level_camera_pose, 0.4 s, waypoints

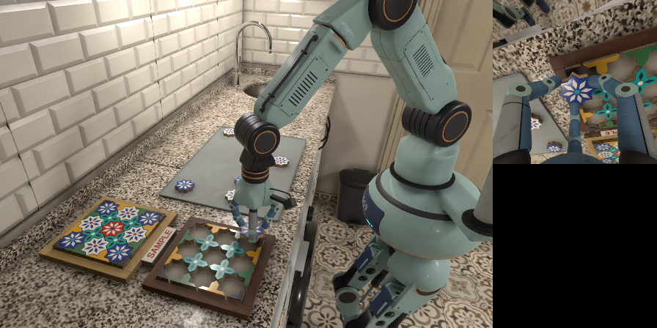R 30 539 607, 1 100 2, -90 1 -44, 48, tips 0 -32 146, 28 16 146, -28 16 146. Base. Camera 596, 1 51 86, 100 -3 0
R508635402501600502410501456048t500500500i500500500m500500500 B500500500

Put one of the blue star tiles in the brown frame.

R507637398500600501412501453033t500508498i489494496m510494496 B499501500
